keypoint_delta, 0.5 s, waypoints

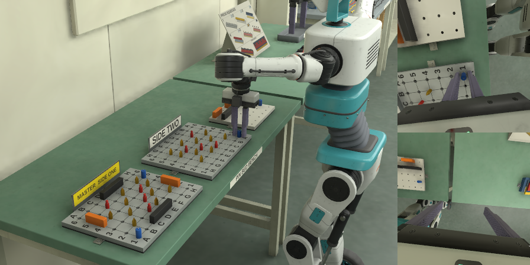R 440 578 2348, 0 100 0, 50 0 87, 128. L 149 840 1795, 0 100 0, 89 0 -45, 25. Base. Camera 856, 0 42 91, 100 1 0

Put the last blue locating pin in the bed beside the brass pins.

R500500500 L513457538501500500501500500 B500500500
